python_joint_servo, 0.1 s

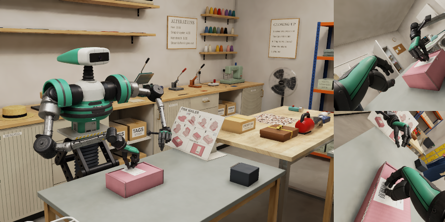R joints 35 30 -43 105 67 -73 -37, 417 -16 94, 1 5 -100, 11 99 5, 6, tips 15 36 124, 23 57 126, 6 57 125, -10 40 66, -21 39 60. L joints 6 84 -46 113 43 39 15, 415 214 143, 56 -59 -58, -40 43 -81, 17, tips 15 -31 124, 24 -63 125, 6 -63 126, -10 -40 66, -21 -39 60. Torso joints 308. Base. Camera 1655 -1031 726, -68 70 -21, 72 70 1
right.servo_j([0.607, 0.525, -0.752, 1.829, 1.175, -1.279, -0.649])
right.gripper.move(0.006)
right.move_thumb(0.015, 0.036, 0.124)
right.move_index(0.023, 0.057, 0.126)
right.move_middle(0.006, 0.057, 0.125)
right.move_ring(-0.010, 0.040, 0.066)
right.move_little(-0.021, 0.039, 0.060)
left.servo_j([0.098, 1.463, -0.800, 1.972, 0.757, 0.686, 0.267])
left.gripper.move(0.017)
left.move_thumb(0.015, -0.031, 0.124)
left.move_index(0.024, -0.063, 0.125)
left.move_middle(0.006, -0.063, 0.126)
left.move_ring(-0.010, -0.040, 0.066)
left.move_little(-0.021, -0.039, 0.060)
torso.move(0.308)
base.move(0.000, 0.000, 0.000)

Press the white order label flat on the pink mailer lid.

right.servo_j([0.597, 0.521, -0.759, 1.810, 1.171, -1.263, -0.668])
right.move_thumb(0.014, 0.036, 0.125)
right.move_index(0.023, 0.056, 0.125)
right.move_middle(0.006, 0.057, 0.126)
right.move_ring(-0.010, 0.040, 0.067)
right.move_little(-0.021, 0.039, 0.059)
left.servo_j([0.097, 1.461, -0.800, 1.972, 0.759, 0.686, 0.265])
